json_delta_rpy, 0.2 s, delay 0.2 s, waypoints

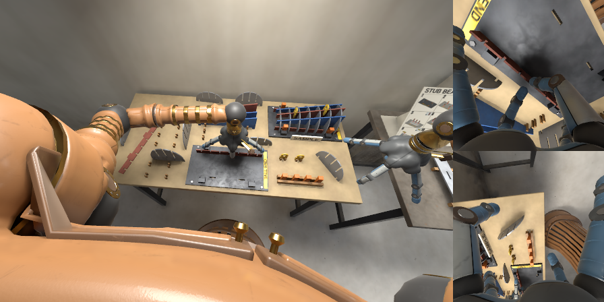R 521 -444 218, 0 0 -100, -78 63 0, 152, tips 0 -89 179, 146 0 157, 0 83 179, -145 0 159. L 524 116 68, 2 0 -100, -98 -21 -2, 11, tips 0 16 178, 142 0 160, 0 -15 178, -143 0 160. Base. Head 17 62. Camera 98 17 867, 45 14 -88, 29 -96 0

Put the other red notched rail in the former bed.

{"right": {"position": {"x": 0.1, "y": -0.5, "z": -0.2}, "grip": 0.62, "thumb": {"thumb_x": 0.0, "thumb_y": 13.0, "thumb_z": 0.0}, "index": {"index_x": 0.1, "index_y": 0.0, "index_z": -0.1}, "middle": {"middle_x": 0.0, "middle_y": -19.3, "middle_z": 0.0}, "ring": {"ring_x": -1.6, "ring_y": 0.0, "ring_z": -1.2}}, "left": {"position": {"x": -4.6, "y": 37.6, "z": 68.4}, "rotation": {"roll": 0.3, "pitch": 0.5, "yaw": -8.5}, "grip": 0.08, "thumb": {"thumb_x": 0.0, "thumb_y": 2.1, "thumb_z": 0.5}, "index": {"index_x": 3.0, "index_y": 0.0, "index_z": -2.0}, "middle": {"middle_x": 0.0, "middle_y": -3.7, "middle_z": 0.7}, "ring": {"ring_x": -3.0, "ring_y": 0.0, "ring_z": -2.0}}, "base": {"forward": 0.0, "left": -0.2, "turn_left": -0.1}, "head": {"pan": -0.8, "tilt": 0.0}}
